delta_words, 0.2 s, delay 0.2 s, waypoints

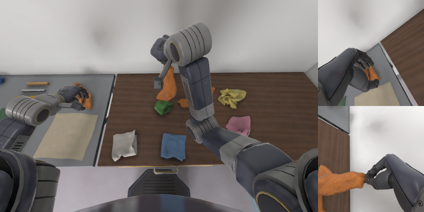R 31 329 409, 31 82 47, -77 -7 64, 0, tips 16 41 125, 22 52 126, 8 51 126, -12 47 122, -28 49 109. L -340 488 333, 0 98 20, 2 20 -98, 40, tips 15 -19 125, 21 -74 125, 4 -74 125, -12 -75 122, -27 -77 109. Base. Head 0 57. Camera 1471, 0 84 54, 100 0 0

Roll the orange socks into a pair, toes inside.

R right 17 away 3 tipaway 1 ccw 2 tipleft 1t504541476i496476488m497488493r500500500l500500500 L right 0 close 1t500500500i500500500m500500500r500500500l500501500 B499500500
